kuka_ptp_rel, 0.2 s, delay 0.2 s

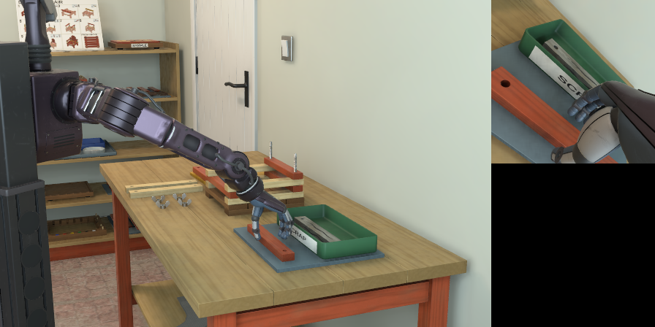R joints 79 124 -110 97 84 -24 13, 193 -616 36, 0 0 -100, 82 -57 0, 45, tips 13 11 105, 18 68 106, 3 68 105, -11 68 102, -23 70 92. Torso joints 595. Base. Camera -1029 -1426 544, 79 57 -23, 58 -81 -1

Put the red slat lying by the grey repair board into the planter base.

GRIP(28.7)
SET_thumb({thumb_x -0.8, thumb_y -9.7, thumb_z 2.8})
SET_index({index_x 1.0, index_y 0.3, index_z 1.0})
SET_middle({middle_x 0.0, middle_y -2.6, middle_z 1.0})
SET_ring({ring_x 0.0, ring_y -4.5, ring_z 0.1})
SET_little({little_x 0.1, little_y -2.3, little_z 0.0})
